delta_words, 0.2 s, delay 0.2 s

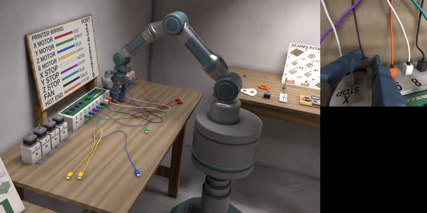R -195 846 1798, -12 99 -11, -65 -16 -74, 32. Base. Camera 1701, 3 43 90, 100 -7 0

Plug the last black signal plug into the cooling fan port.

R right 6 down 4 away 7 tipaway 0 close 19 B500500500
